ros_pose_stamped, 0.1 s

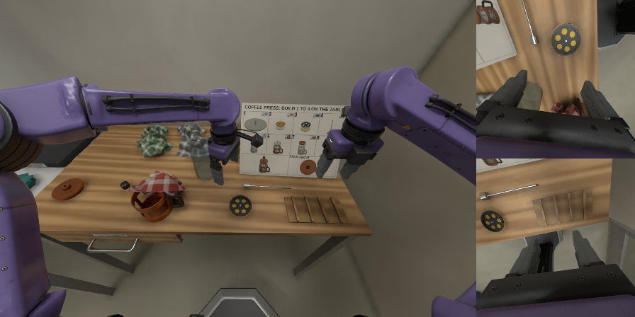R 405 -252 1077, 0 0 -100, -3 -100 0, 58. L 466 36 1021, 0 0 -100, -91 42 0, 94. Base. Head 0 45. Camera 131 1 1404, 71 0 -71, 0 -100 0
right_pose: {position: {x: 0.4052, y: -0.2520, z: 1.0771}, orientation: {x: 1.000, y: -0.015, z: 0.001, w: 0.002}}
right_gripper: {position: 0.0577}
left_pose: {position: {x: 0.4660, y: 0.0362, z: 1.0214}, orientation: {x: 0.540, y: -0.842, z: 0.002, w: 0.000}}
left_gripper: {position: 0.0940}
base: {forward: 0.0000, left: 0.0000, turn_left: 0.000}
head: {pan: 0.001, tilt: 0.787}

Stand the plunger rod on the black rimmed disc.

right_pose: {position: {x: 0.4043, y: -0.2618, z: 1.0878}, orientation: {x: 0.998, y: 0.063, z: 0.002, w: 0.002}}
right_gripper: {position: 0.0547}
left_pose: {position: {x: 0.4771, y: 0.0095, z: 0.9982}, orientation: {x: 0.581, y: -0.814, z: 0.000, w: -0.001}}
head: {pan: 0.003, tilt: 0.786}
